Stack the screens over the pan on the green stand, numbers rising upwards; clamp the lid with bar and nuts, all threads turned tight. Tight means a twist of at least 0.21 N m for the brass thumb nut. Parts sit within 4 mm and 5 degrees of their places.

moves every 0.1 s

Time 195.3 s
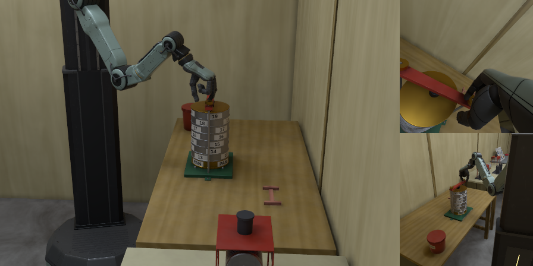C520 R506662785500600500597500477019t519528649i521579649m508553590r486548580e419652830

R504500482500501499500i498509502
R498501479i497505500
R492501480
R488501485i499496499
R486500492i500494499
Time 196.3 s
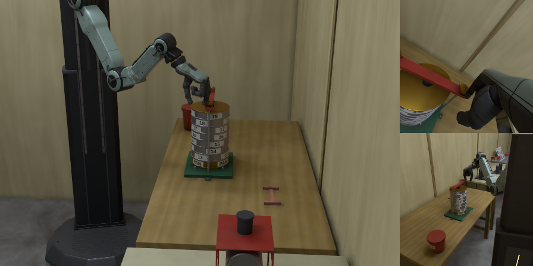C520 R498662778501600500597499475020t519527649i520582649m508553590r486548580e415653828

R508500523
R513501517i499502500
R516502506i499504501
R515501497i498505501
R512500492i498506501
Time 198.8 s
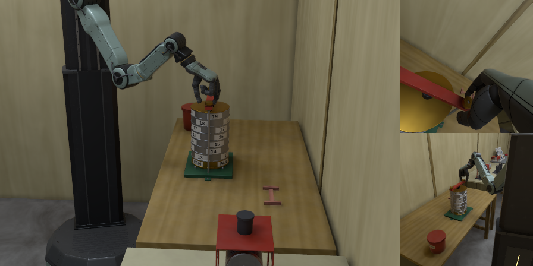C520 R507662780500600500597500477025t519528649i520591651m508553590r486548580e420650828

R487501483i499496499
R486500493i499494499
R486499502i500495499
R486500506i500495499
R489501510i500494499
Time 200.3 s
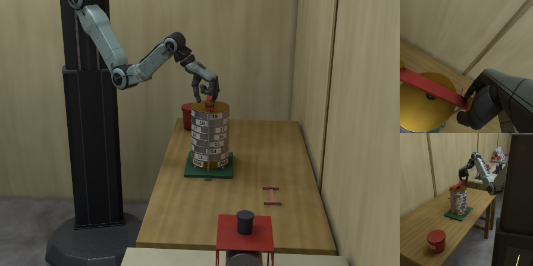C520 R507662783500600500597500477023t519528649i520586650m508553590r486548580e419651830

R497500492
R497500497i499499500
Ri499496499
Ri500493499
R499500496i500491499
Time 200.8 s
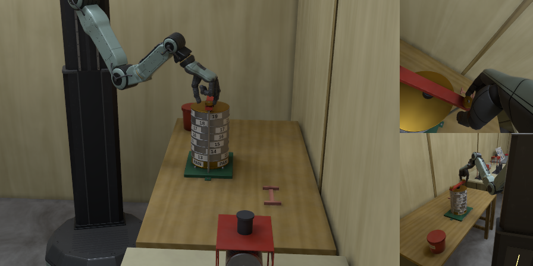C520 R507662782501600500597499477025t519528649i519592651m508553590r486548580e419651829

R498500492i500490499
R495500488i500490499
R492500485i500489499
R488500487i501488498
R485500492i501487498
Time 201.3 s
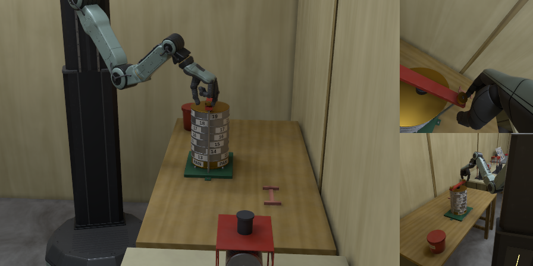C520 R505662776501600500597499476024t519527649i519590651m508553590r486548580e419650826

R483500499i501487498
R483500506i501489498
R487500512
R493500517
R498500523i502484498
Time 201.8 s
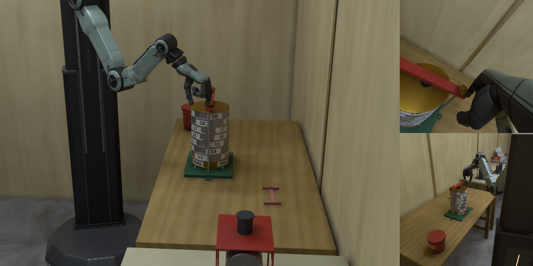C520 R499662776501600499597499474025t519527649i519592650m508553590r486548580e415653828

R503500529i502481497
R510500531i502479497
R517501530i503477496
R522501527i503476496
R524500524502491500500i503479495
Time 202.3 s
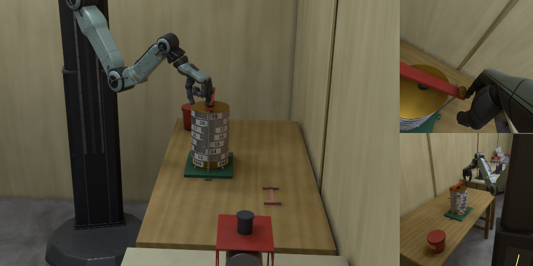C520 R501662776500600498595499469021t519527649i519584650m508553590r486548580e417653830

R522500523
R517500523
R514499524i501495498
Ri500498499
Ri499501500
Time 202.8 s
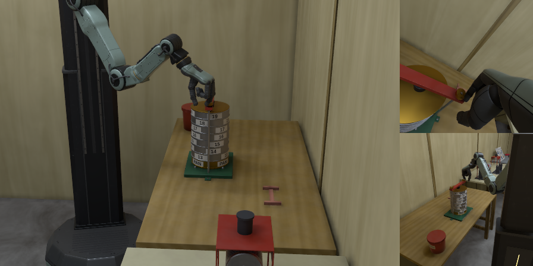C520 R504663775500600499596500472016t519528649i521573648m508553590r486548580e418651828

Ri499503501
Ri499505501
R506499517501491500500t500499500i499507501
R493499501501485500500t500497500i498511501
R494499492501482500500i498512501
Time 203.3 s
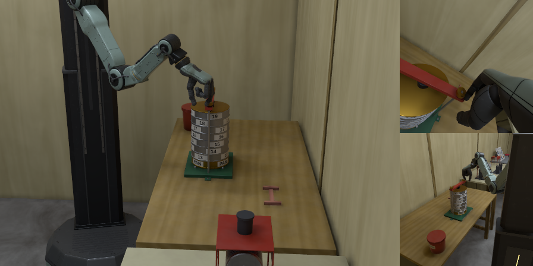C520 R502662775500600499598500481020t519527649i520580649m508553590r486548580e417651826

R508500490501483500500i498510500
R517500493501485500500i498510501
R521500501500485500500i498515502
R518501510500485500500i499506501
R512499518500486499500i500498500
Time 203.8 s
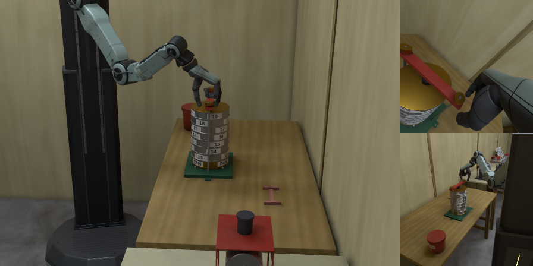C520 R509663774500600500599500510028t519525649i519592650m508553590r486548580e423643819

R504498516500489499500
R500499508i500496500
R499500501500499500500i500498500
R501501500
hold
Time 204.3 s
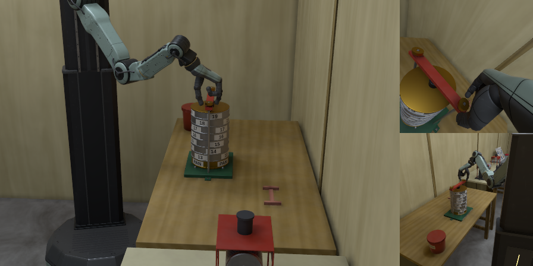C520 R510662778500600500598500520027t519525649i519588650m508553590r486548580e424642819

Rt500504500i500495500
Rt500505500i501494500
R499499500t500505500i501494500
Rt500505500i501494500
Rt500505500i500494500
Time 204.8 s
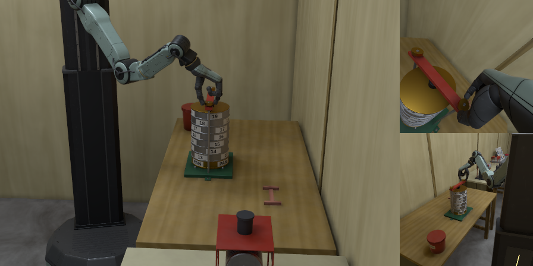C520 R511662778500600500598500520018t519530649i520582650m508553590r486548580e424642819

Rt500505500i500494500
Rt500499500i500494500
Rt501508498i501493498m500500499
Rt502521494i503481493m500500497r500500497
Rt503527492i504476491m500500496r500500496
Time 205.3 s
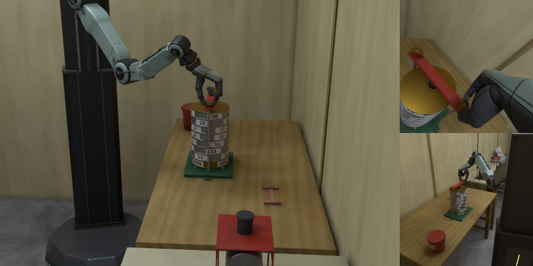C520 R511662778500600500598500520013t519532649i521577650m508553588r486548578e424642819

R500500500500504500500t502522494i503481494m500500496
R501501500500511500500t504525493i504478493m500500496r500500497
R501501501500516500500t504528491i504475491m500500496r500500497
R501501501500518500500t506532489i505472489m500500496r500500497
R501501500500518500500t508535487i505469487m500500496r500501497
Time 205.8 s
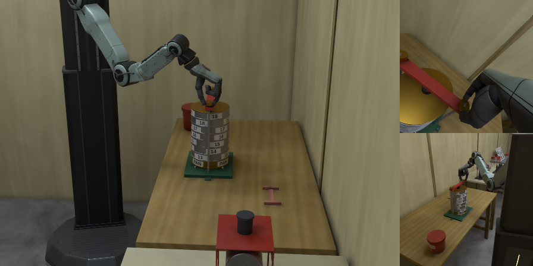C520 R511663778500600500600500495013t514533648i523576650m508553581r486548573e423646823

R501501500500518500500t510535487m500500496r500501497
R501501501500518500500t512534488m500500497r500501497
R501501501500518500500m500500497r500501497
R501501500499518500500
R501501499499519500500t517534488i504471488m500501498r500501498
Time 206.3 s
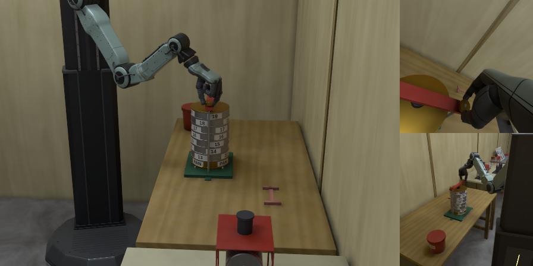C520 R511663779500600500593500462011t510533648i523574649m508553577r486550569e422650829

R501501499500519500500
R500501500500518500500t520535487r500501499
R501501501500518500500i498471487
R502500502500518501500t521533488
R502500502500518501500
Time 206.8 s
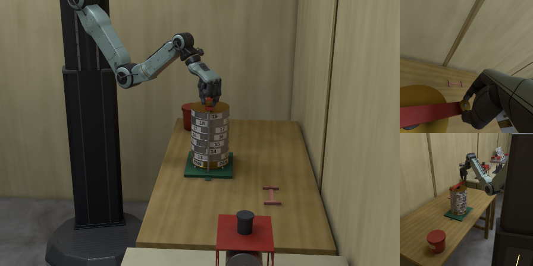C520 R511663778500600500575500433011t509534647i521574649m508554576r486551567e423651834

R500500500500519501500t524535487i505474489
R499500500500516500500
R499500500499511500500
R500500501500498500500t526535487i503474489
hold
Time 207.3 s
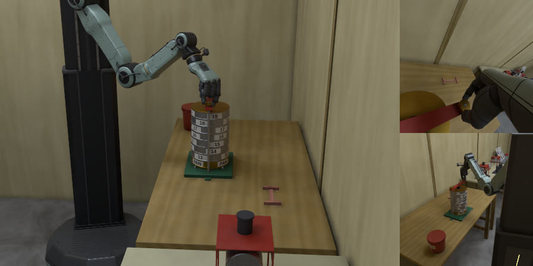C520 R511663778501600500566500425010t511534647i524574649m508554576r486551567e425651836

hold
hold
R501500501
Rt518526492i501478492
Rt507509499i500493498
Rt501500500i500501500
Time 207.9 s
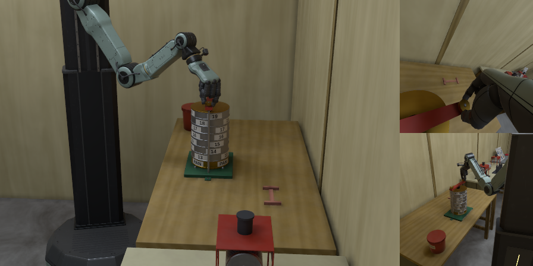C520 R511663778501600501566500425011t510534647i523574649m508554576r486551567e424651835

Rt501499500
Ri500501500
Rt503499500i500501500
Rt503498500i500503500
Rt505493500i498508500m500499504r500499503
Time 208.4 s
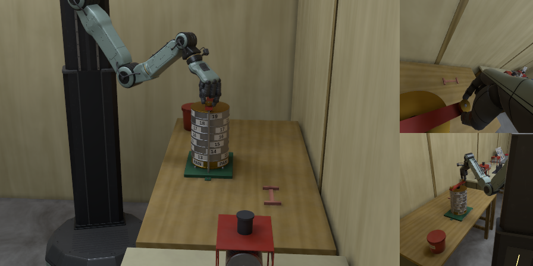C520 R511663778501600501565500424015t510531647i524577650m508554576r486551567e425651835

Rt508490501i497512500m500499507r500498507
Rt507494501i497508500m500500507r500497508
Rt504499501m500500507r500498508
Ri499500500m500500507
Rt501501500r500500503
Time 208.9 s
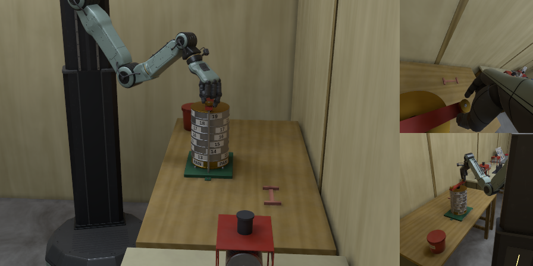C520 R511663778501600501565500424027t518524649i520587650m508553586r486548578e425651835

Rt501501500i499500500m500500503
Rr500500501
hold
hold
R500493500500500501500
R500485501
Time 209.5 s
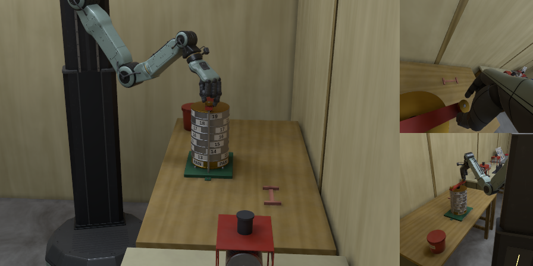C520 R511661778500600500565500424026t519525649i520587650m508553589r486548579e425650835

R497477504
R493473508499500500500
R485475517495500497500
R477481526492500493500
R474486530490500491500
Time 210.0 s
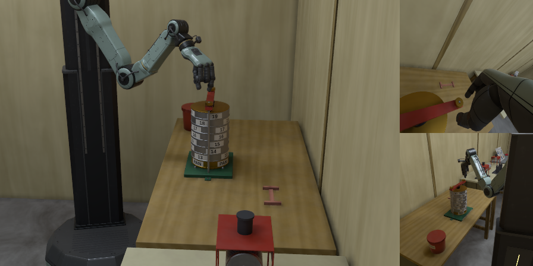C520 R504648787508599491565489425026t519525649i520588650m508553589r486548579e423653839

R475490528489500491500
R480494523489500491500
R486497516489500491500
R491499509493500494500
R496500503497500498500
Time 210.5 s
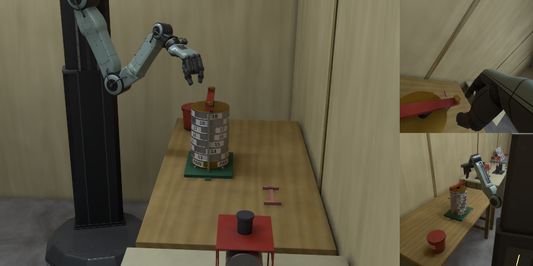C520 R496645795522594474561466429026t519525649i520588650m508553589r486548579e407664852

R500500500
hold
hold
hold
hold
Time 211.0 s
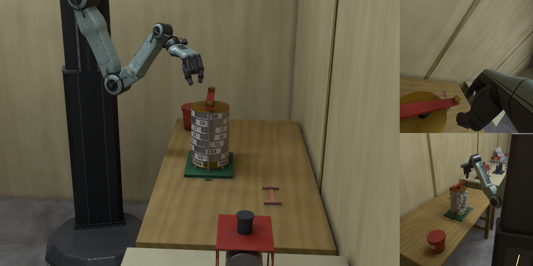C520 R496645795522594474561466429026t519525649i520588650m508553589r486548579e407664852

hold
hold
hold
hold
hold
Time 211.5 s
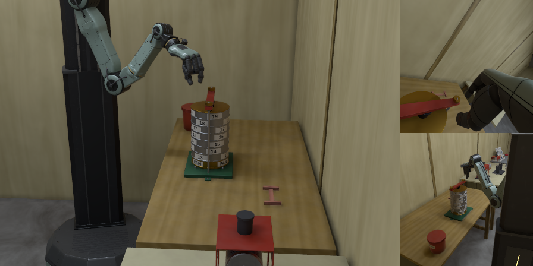C520 R496645795522594474561466429026t519525649i520588650m508553589r486548579e407664852

hold
hold
hold
hold
hold
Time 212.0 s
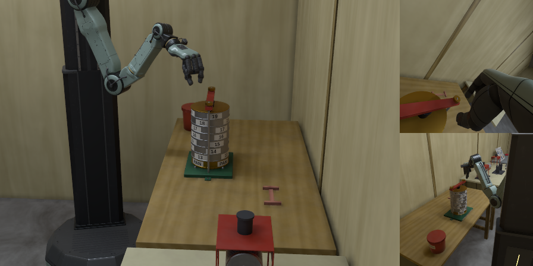C520 R496645795522594474561466429026t519525649i520588650m508553589r486548579e407664852

done
